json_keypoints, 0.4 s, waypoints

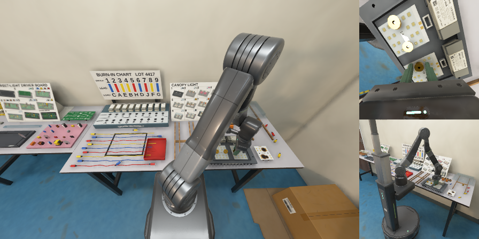R 293 -343 59, 0 1 -100, 93 -36 0, 31. Base. Head 0 45. Camera -88 -2 709, 71 0 -71, 0 -100 0
{"arm": {"points": [292.7, -343.3, 179.4, 268.7, -333.2, 59.5, 316.5, -351.9, 59.3]}, "base": [0.0, 0.0, 0.000], "head": [-0.001, 0.784]}

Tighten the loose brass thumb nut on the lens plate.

{"arm": {"points": [294.1, -342.8, 179.1, 271.1, -354.9, 59.2, 315.7, -329.6, 59.0]}}
